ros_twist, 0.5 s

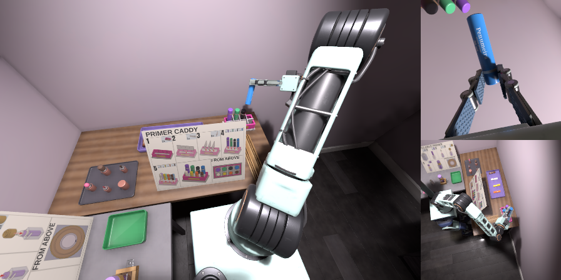R 587 -196 307, 64 71 -30, -55 69 47, 26. Base. Head -10 54. Camera -8 122 734, 58 -10 -81, -18 -98 0

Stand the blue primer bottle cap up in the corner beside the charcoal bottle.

twist: {linear: {x: 0.015, y: -0.060, z: -0.150}, angular: {x: -0.34, y: -0.86, z: 0.23}}
gripper: {position: 0.000}
cmd_vel: {linear: {x: 0.000, y: 0.000}, angular: {z: 0.000}}
head: {pan: 0.00, tilt: 0.00}
